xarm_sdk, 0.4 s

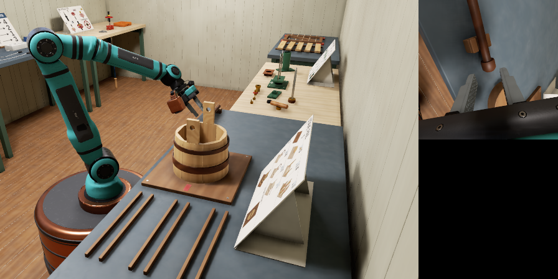R 426 319 869, 67 7 -74, 73 8 67, 37. Base. Camera 1103 -1052 1489, -37 81 -45, 91 42 2
arm.set_servo_cartesian([425.8, 318.7, 869.0, 137.7, 0.2, 96.4])
arm.set_gripper_position(289)
base.move(0.0, 0.0, 0.0)

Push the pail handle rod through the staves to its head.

arm.set_servo_cartesian([434.8, 319.2, 859.0, 137.9, 0.1, 96.4])
base.move(0.0, -0.1, 0.0)
